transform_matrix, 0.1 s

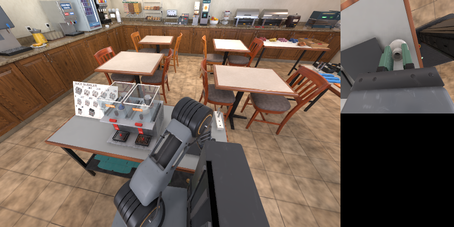R -255 -300 797, -40 10 -91, 25 97 0, 22. Base. Head -83 43. Camera -50 84 1529, 9 -73 -68, -99 -12 0
matrix: -0.883 0.251 -0.396 -0.255 0.231 0.968 0.098 -0.300 0.408 -0.005 -0.913 0.797; gripper: 0.022
base: 0.000 0.000 0.000
head: -1.451 0.750

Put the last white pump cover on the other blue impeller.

matrix: -0.883 0.251 -0.395 -0.255 0.231 0.968 0.099 -0.300 0.408 -0.004 -0.913 0.801; gripper: 0.000
